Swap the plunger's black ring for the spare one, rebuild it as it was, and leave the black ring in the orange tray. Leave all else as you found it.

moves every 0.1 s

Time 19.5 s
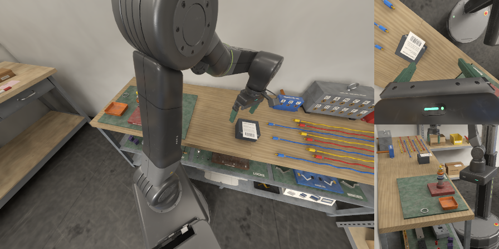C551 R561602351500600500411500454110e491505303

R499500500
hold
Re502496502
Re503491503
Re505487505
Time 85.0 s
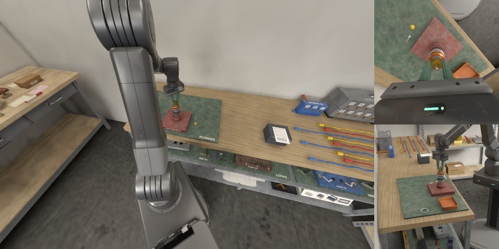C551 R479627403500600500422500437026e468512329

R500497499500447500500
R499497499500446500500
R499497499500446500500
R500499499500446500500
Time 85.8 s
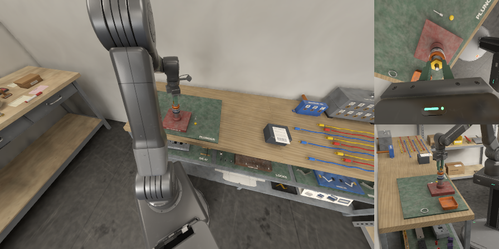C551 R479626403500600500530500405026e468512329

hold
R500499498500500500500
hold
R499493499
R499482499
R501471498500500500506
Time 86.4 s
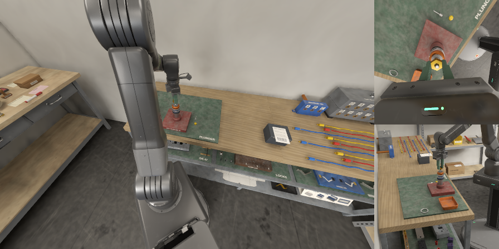C551 R479624403500600500530500405026e468511327

R504462496
R511466491
R522481484
R528503482500498500500
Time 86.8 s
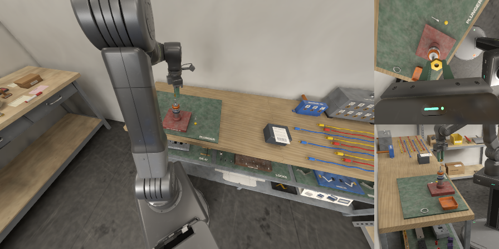C551 R485610400500600500530500405026e471508319

R527525482500495500500
R523539484500493500500
R520544486500493499500
R519545487500493499500
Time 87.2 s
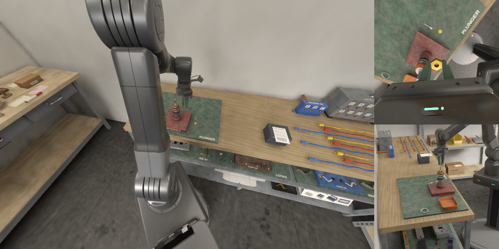C551 R494622394499600500537500407026e474509323

R518546487500493500500
R518546487500492500500
R518545487500492499500
R518545487501493499500
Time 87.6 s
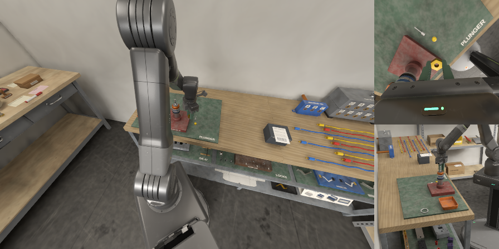C551 R504646388500600500549500413026e479515335

R518546488501493500500
R514543490500494500500
R508536493500496500500
R503527496
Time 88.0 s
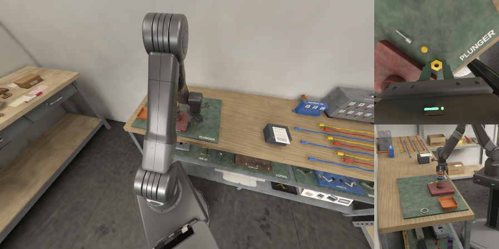C551 R509663384500600500556500417026e485524348

R501516498
R500507499
hold
hold
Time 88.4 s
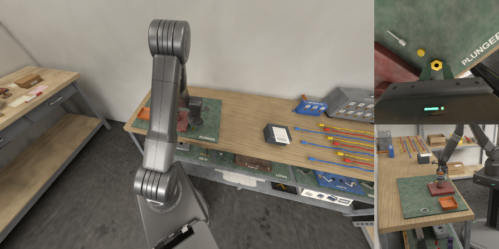C551 R510669383500600500557500418026e487527351

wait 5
R499500499500500500516
hold
hold
hold
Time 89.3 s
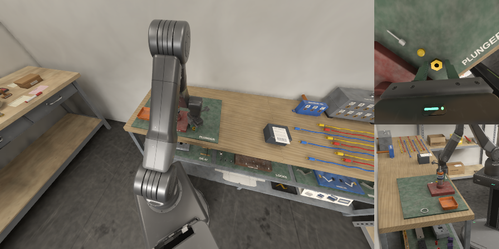C551 R510670383500600500557500418042e486527351

R500499499
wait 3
R499488499500500500520
R499476499
R500463499
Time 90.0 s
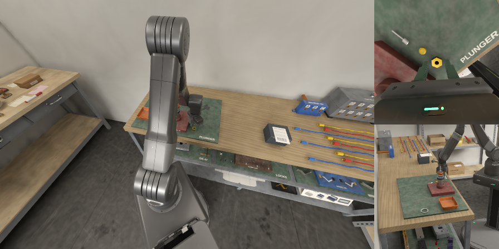C551 R510664383500600500557500418046e486524347

R500453499
R499449499
R497450500501500499500
R491453505503500496500
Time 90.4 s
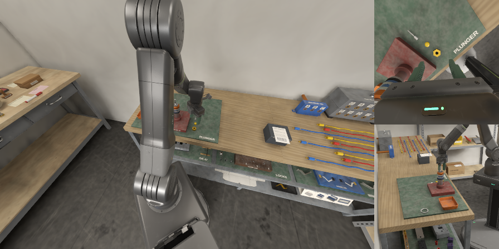C551 R510643384500600501557501418062e482513331

R482456511504500493500
R475461516506500490500
R471465519508500488500
R469466520509500487500
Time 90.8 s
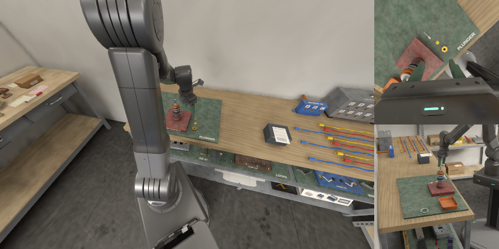C551 R502627389512599508557500418062e473507318

R469466520509500487500
R469467520509500487500
R470468520509500488500
R474477517508500490500
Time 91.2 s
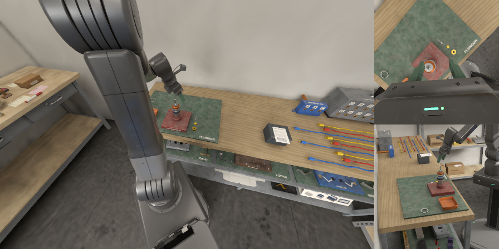C551 R488613399532592521557500418062e466505311

R480490513506500492500
R488513507504500495500
R495533503
R499535501
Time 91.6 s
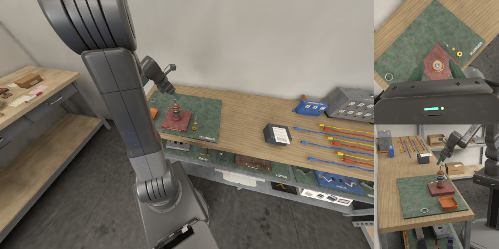C551 R480615404541587528556500417062e463507316

R500527500500499500500
R500514498
R500504498
hold
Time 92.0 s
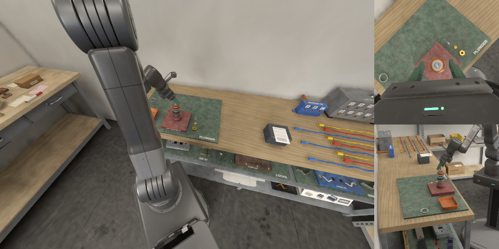C551 R480623404541587529557500418062e462509321

hold
R500506499
R500513498
R500519499
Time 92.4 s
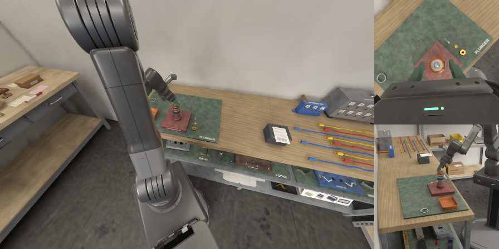C551 R480627404541587529557500418062e461510323

R500520499
R500516499
R500509499
R500504498
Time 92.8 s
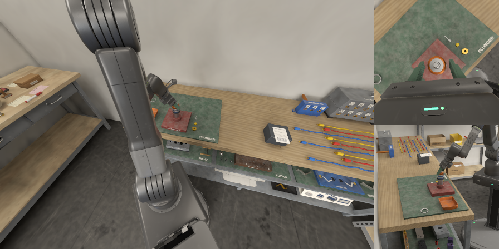C551 R480633404541587528557500418062e460512328

hold
hold
R500499499500500500481
hold
hold
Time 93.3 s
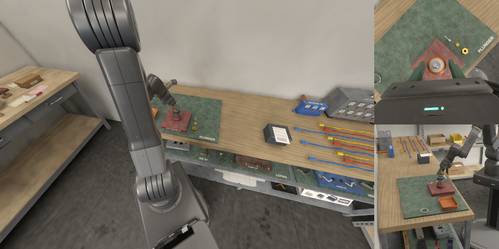C551 R480633404541587528557500418061e460512329

hold
hold
hold
R500500499500500500495
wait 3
R500494499
R500487499
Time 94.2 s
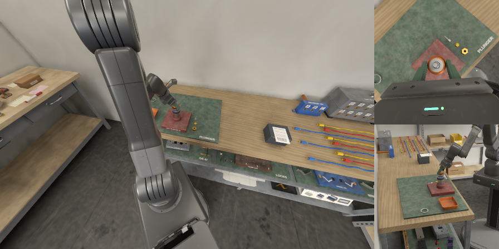C551 R480632403541587528557500418047e460512328

R500475499
R500465499
R500458499
R499458500
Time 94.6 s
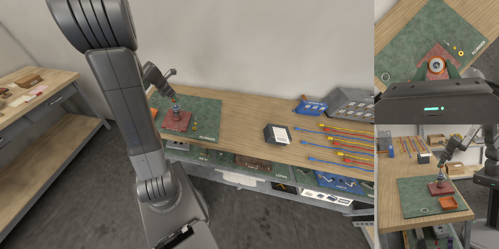C551 R480616404541587528557500418047e462508318

R496466503
R493477508
R488489515
R483499521
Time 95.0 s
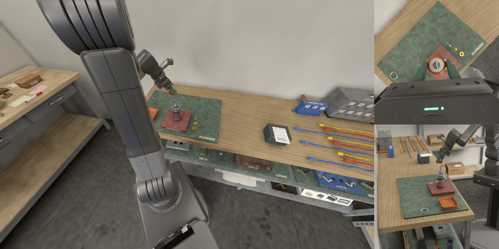C551 R476608409541587528557500418047e462507315

R481513522
R481524521
R482534521501500500500
R482540521
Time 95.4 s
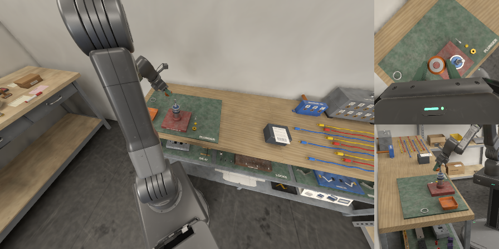C551 R468621419541587528557500418047e456513328

R482543521
R482543520
R482542519
R482542519
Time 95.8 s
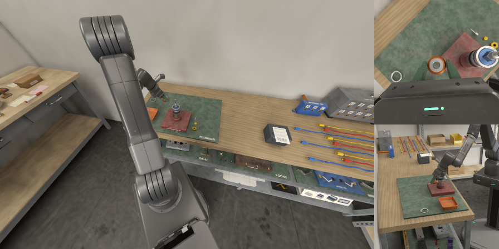C551 R460640428541587528557500418047e448524345

R482543520
R483542520
R485539517
R488534513
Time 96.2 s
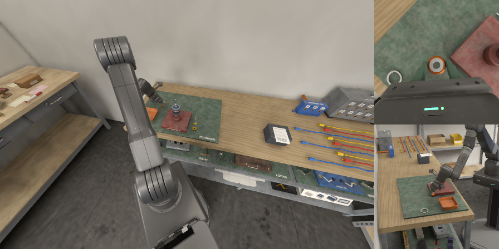C551 R453659436541587528557500418047e441539358

R493527507
R497520502
R499513499
R500508499
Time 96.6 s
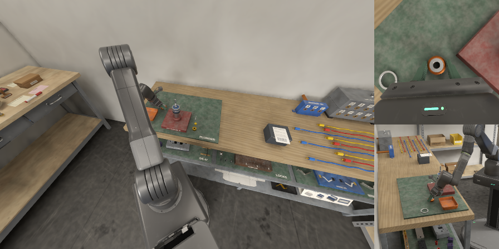C551 R452668438541587529557500418047e439546364

hold
R500500499
hold
hold
hold
R500500499500500500515
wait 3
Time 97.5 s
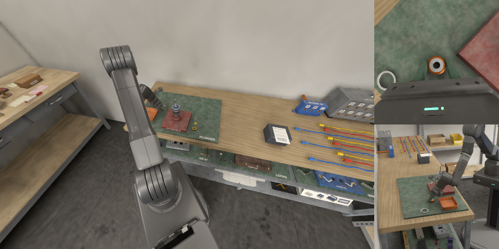C551 R452668438541587529557500418047e439547364

hold
hold
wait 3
R495490495500500500503
R488480490
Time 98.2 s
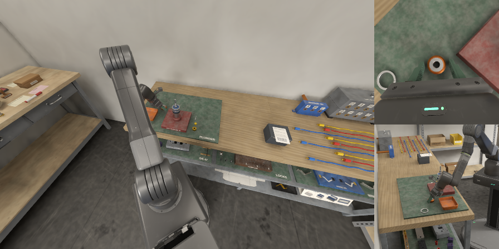C551 R451667437541587528557500418062e438546363

R482469484
R481463479
R495463472
R511468467
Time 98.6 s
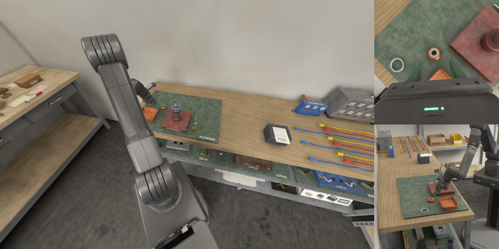C551 R445653428541586529557500418065e438534352

R524472465
R529473465
R530474464
R530475464
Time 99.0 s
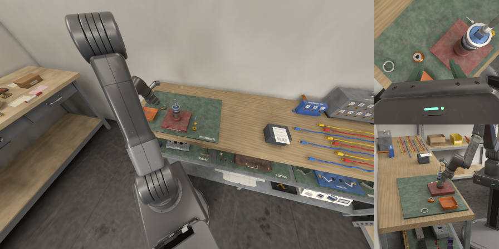C551 R456641413541587529557500418065e446520338

R530475464
R530476467
R533480479
R536486493
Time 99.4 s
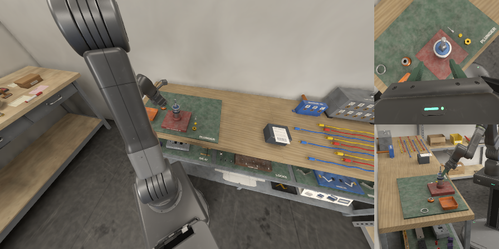C551 R470630401541587529557500418065e456511325

R532493505
R524497511
R513499508
hold
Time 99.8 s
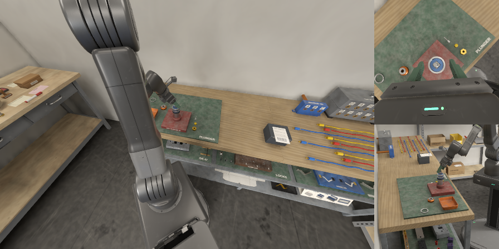C551 R481629403541587528557500418065e461511325

hold
hold
R500507500
R499514500
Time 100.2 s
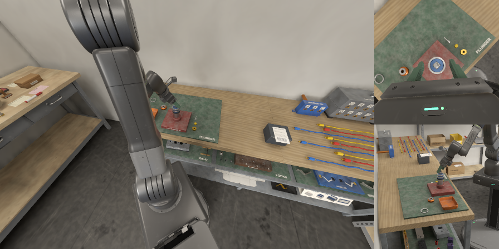C551 R481630404541587528557500418065e461511327

R499519500
R500520499
R500516499
R500510499
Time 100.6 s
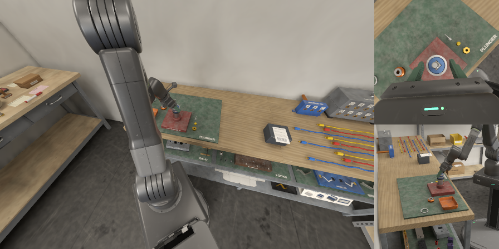C551 R480638404541587528557500418065e459514333

R500504499
hold
hold
R500499499500500500481
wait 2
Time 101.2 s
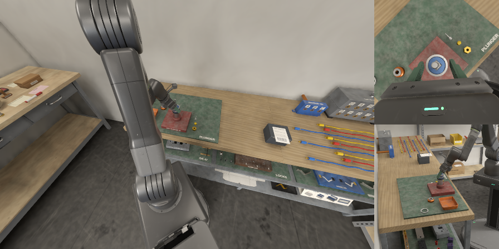C551 R480639404541587528557500418065e459515334

hold
hold
hold
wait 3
R500487498
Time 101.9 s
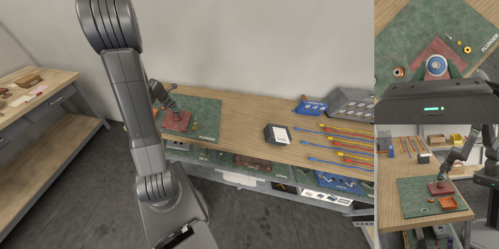C551 R480639404541587528557500418051e459515334

R500473499
R500459499
R500449499
R499446500
